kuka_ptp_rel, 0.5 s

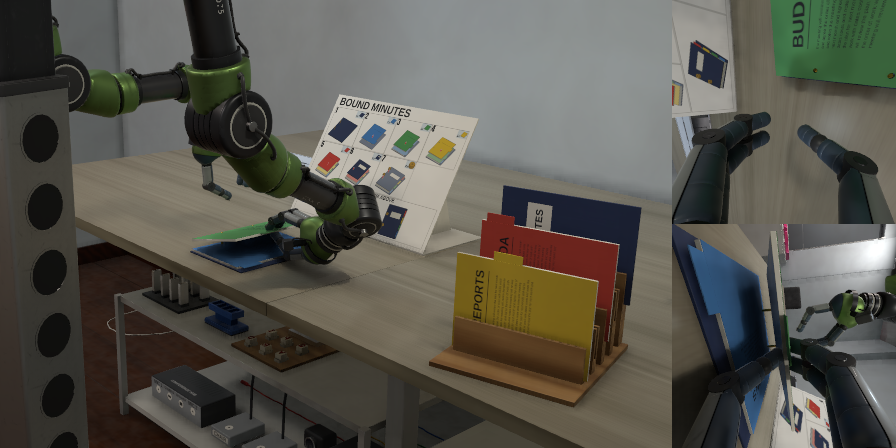R joints 18 4 59 50 -72 -111, 480 -120 58, 29 95 -6, 2 6 100, 0, tips 0 -7 144, 12 8 147, -12 8 146. L joints -19 15 78 0 -103 -1, 583 49 103, 47 -17 -87, -82 29 -50, 29, tips 0 24 145, 12 -23 147, -12 -23 147. Torso joints 713. Base. Camera -968 -1007 565, 85 44 -28, 47 -88 2

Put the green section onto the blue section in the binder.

R: PTP_REL {A1 -5.88, A2 -3.24, A3 11.51, A4 -18.70, A5 -0.30, A6 15.41}
L: PTP_REL {A1 -0.01, A2 0.05, A3 -0.08, A4 0.00, A5 0.02, A6 0.01}
L: GRIP(29.6)
